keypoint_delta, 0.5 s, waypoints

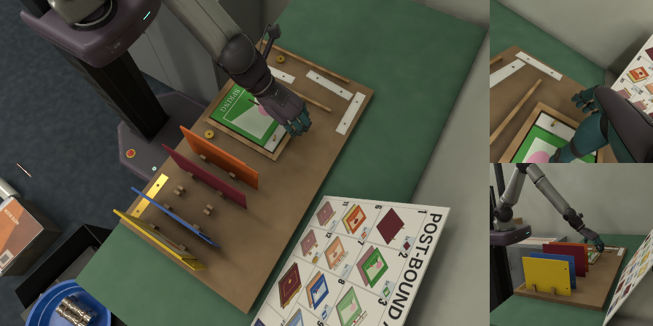R 85 627 358, 8 99 13, 84 0 -54, 96, tips 17 -11 124, 20 103 125, 4 98 126, -13 94 124, -28 88 109. Base. Camera 702, -4 94 34, 100 4 0

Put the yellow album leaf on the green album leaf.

R493464510535509470493491489t498515501i501488501m500494499r501499498l500505499 B500500500
